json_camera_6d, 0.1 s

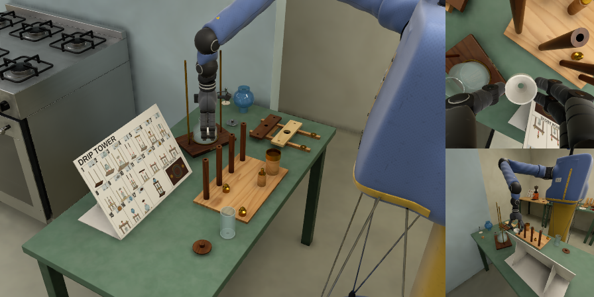R -54 -69 1818, 1 82 57, 0 57 -82, 50, tips 0 -36 176, 15 36 178, -15 36 178. Base. Camera 1136, 0 -82 -57
{"arm": {"position": [-0.054, -0.069, 1.818], "rotation": [1.000, -0.004, -0.005, -0.002, 0.565, -0.825], "gripper": 0.050, "thumb": [0.000, -0.036, 0.176], "index": [0.015, 0.036, 0.178], "middle": [-0.015, 0.036, 0.178]}, "base": [0.000, 0.000, 0.000]}

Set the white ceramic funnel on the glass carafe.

{"arm": {"position": [-0.055, -0.102, 1.862], "rotation": [1.000, -0.004, -0.007, -0.003, 0.568, -0.823], "gripper": 0.035, "thumb": [0.000, -0.028, 0.174], "index": [0.015, 0.030, 0.176], "middle": [-0.015, 0.030, 0.176]}, "base": [0.000, 0.000, 0.000]}
